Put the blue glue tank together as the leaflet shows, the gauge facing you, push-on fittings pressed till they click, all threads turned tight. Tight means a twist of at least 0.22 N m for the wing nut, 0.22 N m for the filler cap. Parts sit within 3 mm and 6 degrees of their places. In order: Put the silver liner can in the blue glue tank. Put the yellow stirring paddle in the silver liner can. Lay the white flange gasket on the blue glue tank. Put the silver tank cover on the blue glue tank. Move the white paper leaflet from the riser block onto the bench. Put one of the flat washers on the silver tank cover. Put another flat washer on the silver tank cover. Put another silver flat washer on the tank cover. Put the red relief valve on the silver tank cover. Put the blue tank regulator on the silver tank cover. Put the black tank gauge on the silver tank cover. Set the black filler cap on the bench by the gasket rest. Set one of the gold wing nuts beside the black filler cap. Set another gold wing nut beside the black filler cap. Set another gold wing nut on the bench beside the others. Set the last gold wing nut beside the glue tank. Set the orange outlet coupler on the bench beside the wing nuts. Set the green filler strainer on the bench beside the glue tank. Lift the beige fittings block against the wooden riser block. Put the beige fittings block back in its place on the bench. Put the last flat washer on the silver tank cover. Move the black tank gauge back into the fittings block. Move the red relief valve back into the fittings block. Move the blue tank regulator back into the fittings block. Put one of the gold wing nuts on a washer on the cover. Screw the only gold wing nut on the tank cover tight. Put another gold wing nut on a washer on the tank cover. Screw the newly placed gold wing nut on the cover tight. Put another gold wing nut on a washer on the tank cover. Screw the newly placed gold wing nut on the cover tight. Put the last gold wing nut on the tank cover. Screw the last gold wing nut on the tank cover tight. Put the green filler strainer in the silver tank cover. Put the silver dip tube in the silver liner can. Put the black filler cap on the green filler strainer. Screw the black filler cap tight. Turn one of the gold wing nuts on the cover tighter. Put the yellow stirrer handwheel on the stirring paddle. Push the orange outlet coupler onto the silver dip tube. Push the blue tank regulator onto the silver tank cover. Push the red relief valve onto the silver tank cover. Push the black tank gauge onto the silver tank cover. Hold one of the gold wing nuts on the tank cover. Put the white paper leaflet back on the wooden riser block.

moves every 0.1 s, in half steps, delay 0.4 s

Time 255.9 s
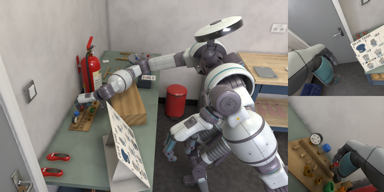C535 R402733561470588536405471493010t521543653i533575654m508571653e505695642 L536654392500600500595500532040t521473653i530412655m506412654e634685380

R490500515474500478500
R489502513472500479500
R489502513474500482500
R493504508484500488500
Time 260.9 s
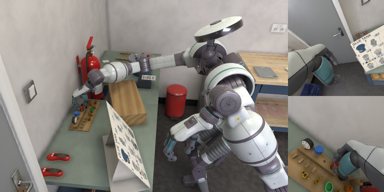C535 R400735564500600500400500498010t521544653i535574654m509572653e507695647 L536654392500600500595500532040t521473653i530412655m506412654e634685380

R499490503
R498500501
Rt508531487i495476489m499492497
R500502500
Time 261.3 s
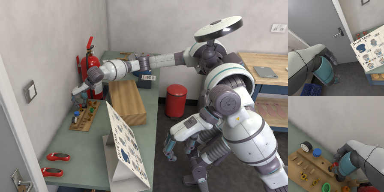C535 R399730565500600500400500498010t521544653i535575654m509572653e506692648 L536654392500600500595500532040t521473653i530412655m506412654e634685380

R504512498
R504524498
R501530497
R500526500
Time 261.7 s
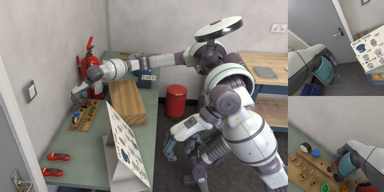C535 R399729565500600500400500498010t521544653i535575654m509572653e506691648 L536654392500600500595500532040t521473653i530412655m506412654e634685380

hold
hold
R500498500
hold
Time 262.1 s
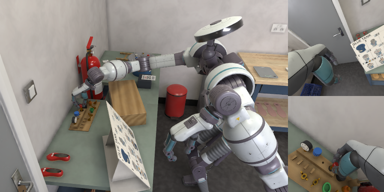C535 R399732565500600500400500498009t522544653i535574654m508571653e507693647 L536654392500600500595500532040t521473653i530412655m506412654e634685380

hold
R500502500
hold
R500504500
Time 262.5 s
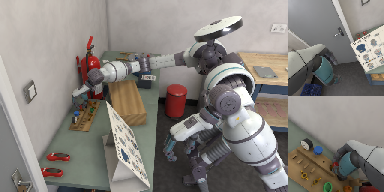C535 R400734565500600500400500498009t522544653i535574654m508572653e507694647 L536654392500600500595500532040t521473653i530412655m506412654e634685380

hold
hold
R499502498
hold
hold
